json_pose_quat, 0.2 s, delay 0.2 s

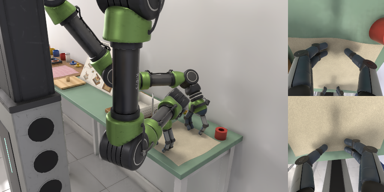R 373 -45 19, 0 -1 -100, -3 -100 1, 42, tips 0 -30 145, 12 29 147, -12 29 147. L 585 -52 19, 0 1 -100, -3 -100 -1, 42, tips 0 30 145, 12 -29 146, -12 -29 147. Base. Camera -292 -703 631, 60 70 -39, 76 -65 1
{"right": {"position": [0.373, -0.045, 0.019], "rotation": [0.004, 1.000, -0.015, -0.002], "gripper": 0.042, "thumb": [0.000, -0.030, 0.145], "index": [0.012, 0.029, 0.147], "middle": [-0.012, 0.029, 0.147]}, "left": {"position": [0.585, -0.052, 0.019], "rotation": [0.005, -1.000, 0.015, 0.001], "gripper": 0.042, "thumb": [0.000, 0.030, 0.145], "index": [0.012, -0.029, 0.146], "middle": [-0.012, -0.029, 0.147]}, "base": [0.000, 0.000, 0.000]}

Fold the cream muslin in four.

{"right": {"position": [0.373, -0.045, 0.016], "rotation": [0.004, 1.000, -0.016, -0.001], "gripper": 0.034, "thumb": [0.000, -0.026, 0.145], "index": [0.012, 0.024, 0.147], "middle": [-0.012, 0.024, 0.147]}, "left": {"position": [0.585, -0.052, 0.016], "rotation": [0.004, -1.000, 0.015, 0.000], "gripper": 0.034, "thumb": [0.000, 0.025, 0.145], "index": [0.012, -0.025, 0.146], "middle": [-0.012, -0.024, 0.147]}}
